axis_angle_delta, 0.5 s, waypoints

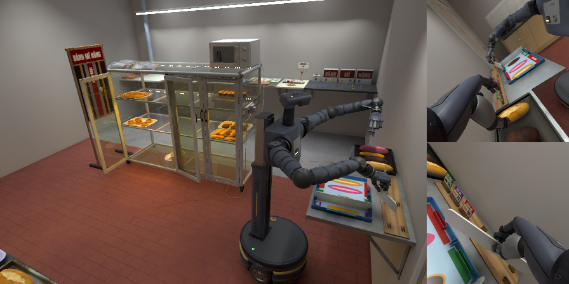R 604 -129 126, 22 11 -97, 79 56 24, 0, tips 15 40 125, 24 55 126, 6 54 125, -10 42 56, -22 42 51. L 486 392 231, 4 -25 -97, -14 96 -26, 68, tips 15 -5 124, 24 -88 126, 6 -88 125, -10 -40 66, -21 -39 60. Base. Camera 564 -1518 959, -53 73 -42, 82 57 -5

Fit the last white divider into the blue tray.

right position: -6.1 1.8 0.0; rotation: -0.08 0.04 1.00 21.5; gripper: 0.0; thumb: 0.0 1.4 -0.5; index: -0.1 -0.7 -0.3; middle: 0.0 -0.8 -0.4; ring: 0.1 -0.1 0.0; little: 0.1 0.0 0.1
left position: 0.0 0.0 0.0; rotation: 0.07 0.22 0.97 0.7; thumb: 0.0 0.0 0.0; index: 0.0 0.1 0.0; middle: 0.0 0.1 0.0; ring: 0.0 0.0 0.0; little: 0.0 0.0 0.1
base: -0.1 0.0 0.0
